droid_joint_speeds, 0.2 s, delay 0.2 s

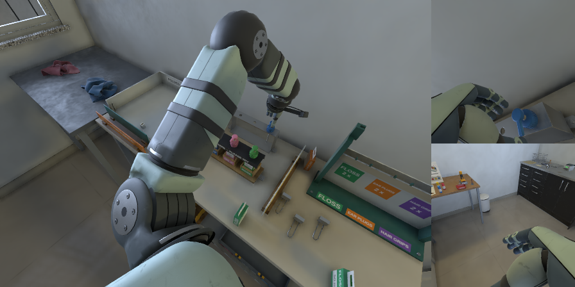R joints 167 7 18 92 83 -34 83, 468 -373 1324, 64 -26 -73, -57 -79 -21, 81, tips 13 -10 103, 18 89 104, 3 90 105, -11 90 102. L joints 132 22 1 90 28 -3 11, 576 415 1000, -2 0 -100, -73 -68 1, 47, tips 13 -9 104, 18 -69 106, 3 -69 105, -11 -70 102. Torso joints 787. Base. Head 58 50. Camera 95 66 1516, 34 55 -77, 85 -53 0

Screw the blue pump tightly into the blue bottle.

[0.01, 0.01, 0.00, 0.01, 0.00, 0.00, 0.00, 0.00, 0.000, 0.000, 0.000, 0.000, 0.000, 0.000, 0.000, 0.000, 0.000, 0.000, 0.000, 0.000, -0.09, -0.08, 0.03, -0.15, 0.16, -0.13, 0.20, 0.41, 0.000, 0.000, 0.000, 0.000, 0.000, 0.000, 0.000, 0.000, 0.000, 0.000, 0.000, 0.000, 0.000, 0.000, 0.000, 0.00, 0.00, 0.00]
